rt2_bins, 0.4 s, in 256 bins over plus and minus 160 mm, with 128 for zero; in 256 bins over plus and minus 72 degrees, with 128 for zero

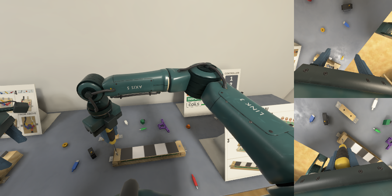R 365 95 185, -1 -2 -100, 75 -66 0, 29. L 330 378 212, 0 1 -100, -96 -29 0, 76. Base. Head -8 34. Camera 116 -12 519, 82 -11 -56, -14 -99 0

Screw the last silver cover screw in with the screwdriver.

0 128 128 128 128 128 74 255 128 128 128 128 128 128 79 128 128 128 128 128
